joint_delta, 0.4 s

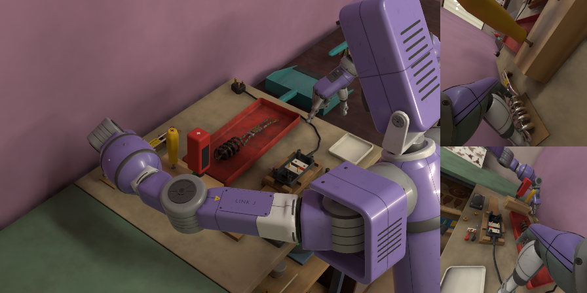R joints 123 71 -89 111 113 -61 -36, 463 -209 963, 0 1 -100, 32 95 1, 66, tips 15 -9 124, 15 102 125, 6 43 74, -10 41 65. L joints 107 39 -70 44 107 -61 -92, 710 301 895, 42 12 -90, -21 98 3, 66, tips 15 9 124, 15 -102 125, 6 -44 75, -10 -40 66. Torso joints 374. Base. Camera -335 856 1926, 58 -50 -64, -64 -77 2

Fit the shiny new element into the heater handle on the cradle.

R500498500498501498499489t500509501i500493501m500500499r500500500 L500500500500500500500493t500493500i500505500m500500501r500500501 B500500500
